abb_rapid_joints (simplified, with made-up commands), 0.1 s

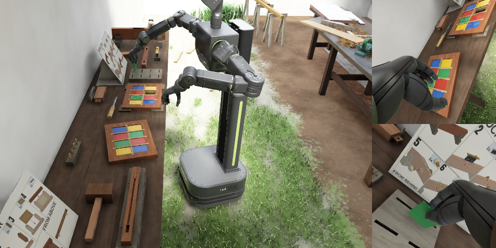R joints 91 88 -115 92 71 -37 30, 453 -541 120, -9 1 -100, 96 -26 -9, 0, tips 13 33 105, 18 46 105, 3 45 105, -10 43 102, -23 42 92. L joints 131 100 -125 120 -77 64 154, 397 356 268, 0 0 -100, -70 72 0, 39, tips 13 -14 105, 17 -65 106, 3 -65 105, -11 -66 102, -23 -68 92. Torso joints 737. Base. Camera 747 1710 1076, -25 -79 -55, -96 28 2
T_ROB_R: MoveAbsJ [90.9,88.4,-115.1,91.8,71.5,-36.9,30.1], v10, fine, tool0;
T_ROB_R: g_MoveTo 0.0;
T_ROB_R: Set_thumb [13.1,33.0,104.8];
T_ROB_R: Set_index [17.8,46.0,105.4];
T_ROB_R: Set_middle [3.1,45.2,104.5];
T_ROB_R: Set_ring [-10.5,43.2,101.7];
T_ROB_R: Set_little [-23.3,42.2,91.7];
T_ROB_L: MoveAbsJ [130.9,99.9,-124.9,120.1,-77.2,64.1,153.7], v10, fine, tool0;
T_ROB_L: g_MoveTo 39.2;
T_ROB_L: Set_thumb [12.9,-13.6,104.8];
T_ROB_L: Set_index [17.4,-65.5,105.7];
T_ROB_L: Set_middle [3.4,-65.4,105.5];
T_ROB_L: Set_ring [-10.5,-65.8,102.0];
T_ROB_L: Set_little [-22.7,-67.8,92.1];
Set_torso [737.2];
Set_base [0.0,0.0,0.0];

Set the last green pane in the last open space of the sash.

T_ROB_R: MoveAbsJ [90.4,84.9,-113.0,104.6,63.4,-51.0,46.6], v600, fine, tool0;
T_ROB_R: Set_thumb [13.6,43.0,101.3];
T_ROB_R: Set_index [17.4,40.6,103.3];
T_ROB_R: Set_middle [3.2,44.1,103.9];
T_ROB_R: Set_ring [-10.3,42.1,101.0];
T_ROB_L: g_MoveTo 39.4;
T_ROB_L: Set_thumb [13.0,-13.5,104.8];
T_ROB_L: Set_middle [3.5,-65.2,105.4];
T_ROB_L: Set_ring [-10.5,-65.7,102.0];
T_ROB_L: Set_little [-22.6,-68.0,92.1];
